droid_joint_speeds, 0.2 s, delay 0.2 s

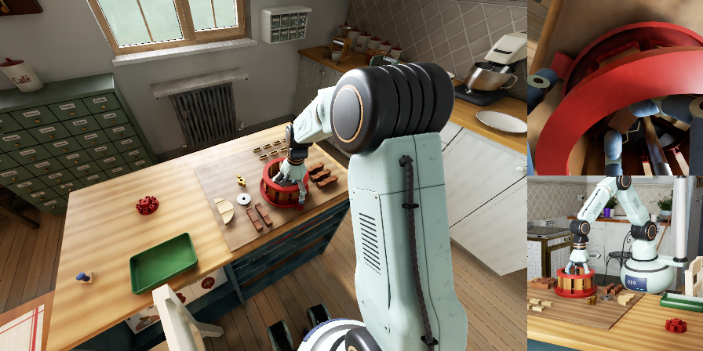R joints 9 27 101 3 43 -21, 476 -78 63, 0 1 -100, 98 18 0, 65, tips 0 -71 147, 23 11 131, -23 10 131. Torso joints 237. Base. Camera 50 184 664, 64 -22 -73, -33 -94 0

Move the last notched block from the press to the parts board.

[0.00, -0.08, 0.01, 0.00, 0.07, 0.01, 0.66, 0.000, 0.000, 0.000, 0.000, 0.000, 0.000, 0.000, 0.000, 0.000, 0.000, 0.000, 0.000, 0.00]
